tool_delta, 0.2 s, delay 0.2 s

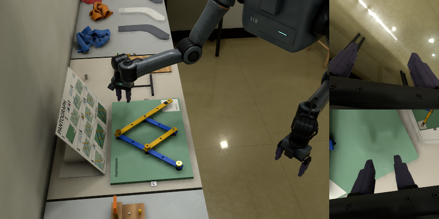R -200 1132 1320, -1 100 0, -96 -1 29, 36. L 474 1092 882, 0 100 0, 65 0 -76, 94. Base. Camera 1220, 0 67 74, 100 0 0

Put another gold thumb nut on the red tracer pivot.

R426515501501500441500 L500500500500500500500
